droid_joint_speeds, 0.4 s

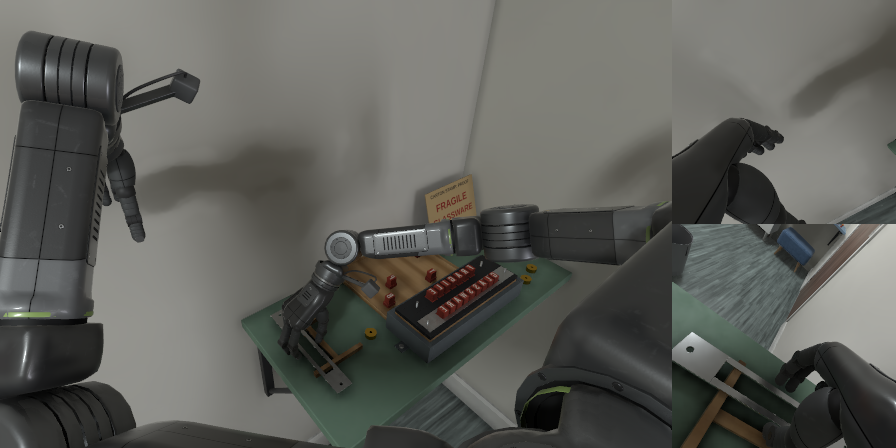R joints 60 9 -78 52 96 -53 -61, 507 48 22, 0 2 -100, 0 100 2, 42, tips 15 19 124, 24 75 125, 7 75 125, -10 40 66, -22 39 60. L joints 75 39 -33 91 51 -104 27, 556 289 413, 0 0 -100, -100 0 0, 96, tips 15 12 123, 21 -106 124, 4 -106 125, -13 -107 122, -28 -104 102. Torso joints 351. Base. Camera 18 349 704, 66 -51 -56, -61 -79 0

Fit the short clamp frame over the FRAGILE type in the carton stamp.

[0.00, -0.03, 0.00, -0.04, 0.00, 0.00, -0.01, 0.56, 0.000, 0.000, 0.000, 0.000, 0.000, 0.000, 0.000, 0.000, 0.000, 0.000, 0.000, 0.000, 0.000, 0.000, 0.000, 0.00, 0.00, 0.00, 0.00, 0.00, 0.00, 0.00, 0.00, 0.000, 0.000, 0.000, 0.000, 0.000, 0.000, 0.000, 0.000, 0.000, 0.000, 0.000, 0.000, 0.000, 0.000, 0.000, 0.000, 0.000, 0.000, 0.000]
